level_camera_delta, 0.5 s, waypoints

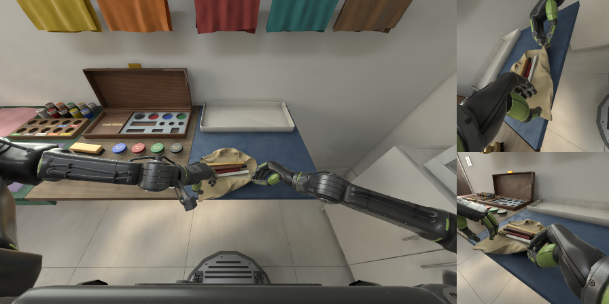R 100 481 286, -68 73 -1, -24 -21 95, 0, tips 16 46 122, 21 58 125, 4 54 124, -12 52 121, -28 55 109. L -79 494 265, 3 100 4, -71 5 -70, 31, tips 15 -24 125, 21 -69 125, 4 -70 125, -13 -70 122, -27 -72 109. Base. Head 0 49. Camera 1324, 0 75 66, 100 0 0

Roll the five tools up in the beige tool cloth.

R500500500500500499500t501508497i500492497m500499499r500500500l500500500 L499515500500499500499t500500500i500500500m500500500r500500500l500500500 B500500500
